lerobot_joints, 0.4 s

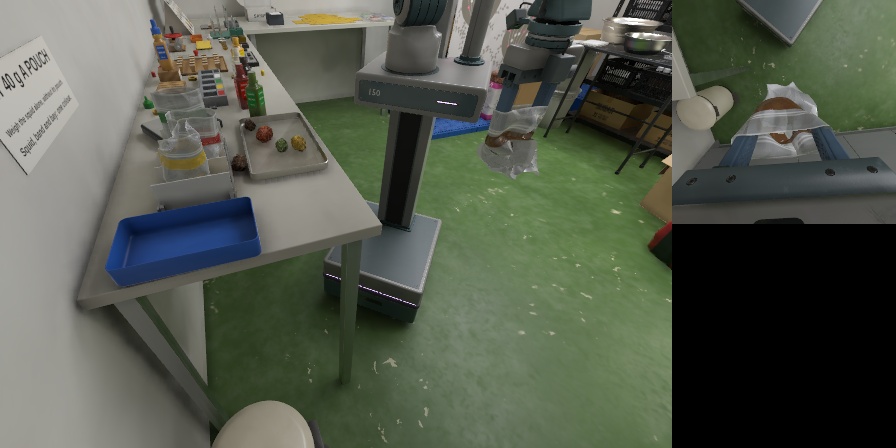R joints -36 24 3 117 -2 39 -1, 403 275 1012, 0 0 -100, -67 75 0, 66. Torso joints 602. Base. Camera 1029 191 1236, -69 -30 -66, -40 92 0
{"j1.pos": -36.0, "j2.pos": 24.0, "j3.pos": 3.2, "j4.pos": 117.1, "j5.pos": -2.0, "j6.pos": 38.6, "j7.pos": -1.4, "grip.pos": 60, "t1.pos": 601.7, "forward.pos": 0.0, "left.pos": 0.0, "turn_left.pos": 0.0}

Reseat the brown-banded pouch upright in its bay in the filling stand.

{"j1.pos": -31.7, "j2.pos": 16.8, "j3.pos": 0.5, "j4.pos": 121.9, "j5.pos": -0.4, "j6.pos": 41.3, "j7.pos": -0.3, "grip.pos": 61, "t1.pos": 601.7, "forward.pos": 0.0, "left.pos": 0.0, "turn_left.pos": 0.0}
